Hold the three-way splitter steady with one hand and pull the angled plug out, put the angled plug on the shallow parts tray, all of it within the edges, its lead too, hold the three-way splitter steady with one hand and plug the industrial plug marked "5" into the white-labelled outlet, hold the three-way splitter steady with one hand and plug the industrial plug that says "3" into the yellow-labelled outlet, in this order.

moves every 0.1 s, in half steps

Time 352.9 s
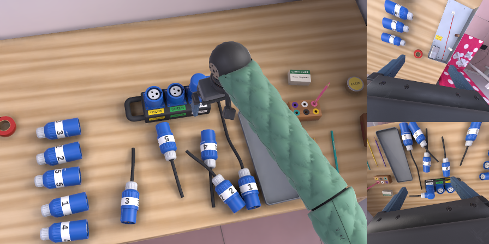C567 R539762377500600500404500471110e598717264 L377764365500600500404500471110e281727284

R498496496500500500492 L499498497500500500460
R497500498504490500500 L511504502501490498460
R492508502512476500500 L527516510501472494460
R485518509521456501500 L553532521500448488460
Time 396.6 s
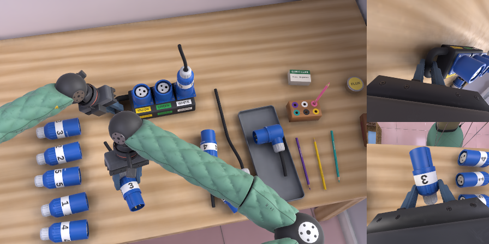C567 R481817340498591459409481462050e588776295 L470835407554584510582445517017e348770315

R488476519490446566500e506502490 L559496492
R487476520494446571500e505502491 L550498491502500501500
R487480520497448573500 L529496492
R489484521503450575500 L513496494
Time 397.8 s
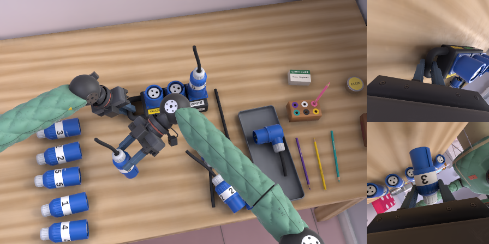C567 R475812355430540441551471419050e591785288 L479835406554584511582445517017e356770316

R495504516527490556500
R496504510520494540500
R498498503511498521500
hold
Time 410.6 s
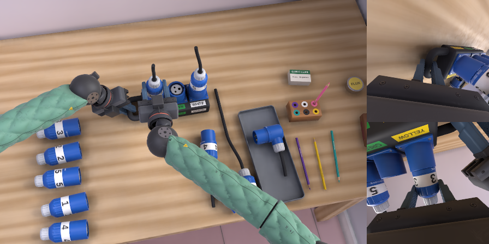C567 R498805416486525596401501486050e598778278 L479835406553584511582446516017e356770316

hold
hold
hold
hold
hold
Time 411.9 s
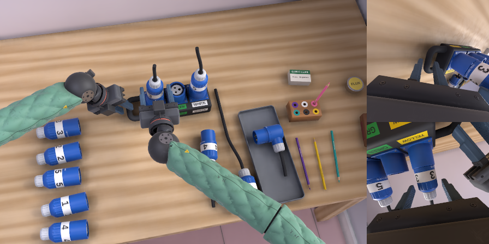C567 R499803409486525596401500486068e600775275 L475829405553584511582446516027e352767316

R511460410 L426430483
R512448404 L411428481
R515438399 L400428479e421464487
R513436402e521422435 L399432478
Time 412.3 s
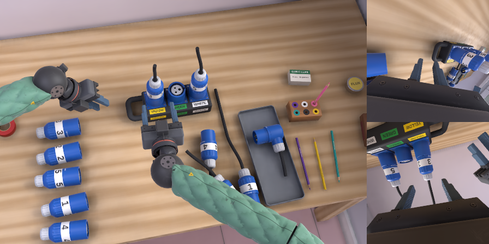C567 R502792389486525596401501486068e606758262 L457815401553584511582446516027e334758313

R512440411e514430438 L397432477
R509456433e511454451 L397434477499502502500
R506470456e507468469 L399430478
R502484478 L403432478
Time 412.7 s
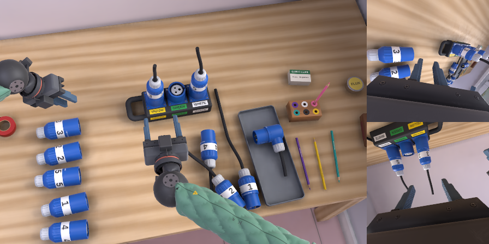C567 R503785377486525596401500486068e609745250 L436801397553584511583446516027e314750307

L414444480
L433454487
L457470490
L479484492
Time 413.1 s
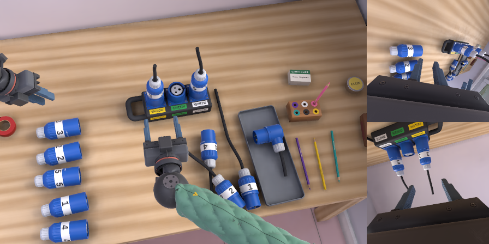C567 R503785377486526596401500486068e609744249 L424793395553584510583446516027e303746302

R499496497
hold
hold
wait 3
R499496497
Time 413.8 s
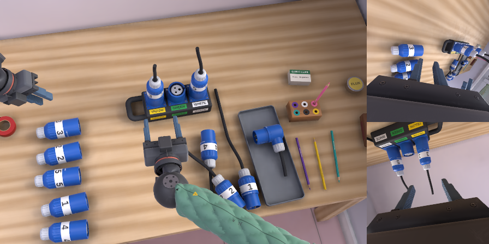C567 R503785377486526596401501486068e609744249 L423793394553584510583446516027e302746301

hold
hold
hold
hold
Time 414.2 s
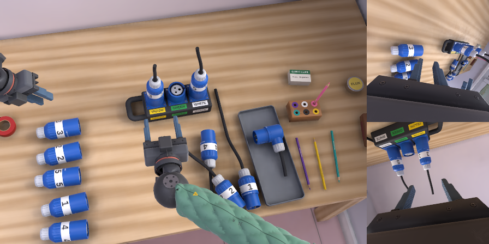C567 R503785377486526596401501486068e609744249 L423793394553584510583446516027e302746301

hold
hold
R499496497
hold
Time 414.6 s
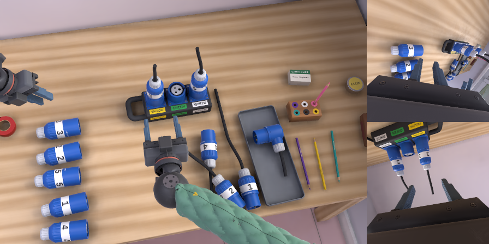C567 R503785377486526596401501486068e609744249 L423793394553584510583446516027e302746301

done
